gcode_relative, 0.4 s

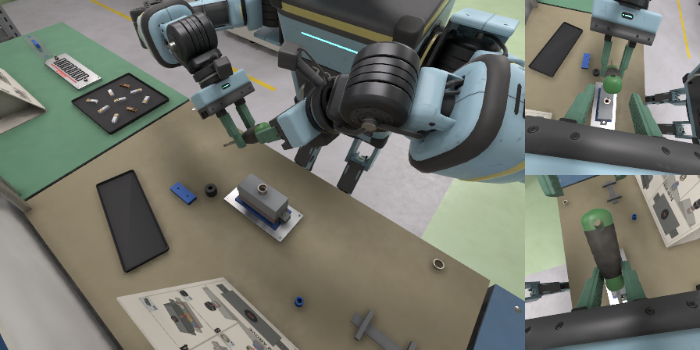R 435 -9 1102, 6 65 -75, 100 -9 1, 28. L 441 69 1178, -7 -70 -71, -100 10 0, 52. Base. Camera 731 288 1504, -47 -41 -78, -65 76 -1

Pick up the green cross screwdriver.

T1 G91 G1 X0.0 Y0.0 Z0.0 A0.0 B0.0 C0.0 S0.3
T2 G91 G1 X0.4 Y-5.6 Z-4.9
